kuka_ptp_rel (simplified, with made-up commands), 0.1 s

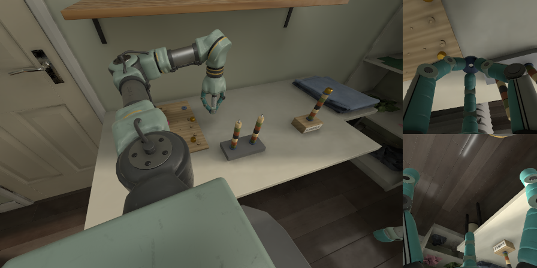R joints 116 18 -103 100 -96 98 138, 451 -34 227, 0 0 -100, 0 100 0, 142, tips 0 -82 147, 71 41 147, -71 41 147. L joints 93 97 -82 110 -131 125 -21, 301 549 158, 0 0 -100, 99 15 0, 17, tips 0 16 146, 14 -7 146, -15 -8 146. Torso joints 255. Base. Head 67 46. Camera 55 77 552, 27 64 -72, 92 -38 0

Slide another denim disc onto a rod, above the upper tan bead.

L: PTP_REL {A1 1.14, A2 -3.31, A3 1.38, A4 -0.78, A5 -2.03, A6 4.29, A7 -0.18}
L: GRIP(1.8)
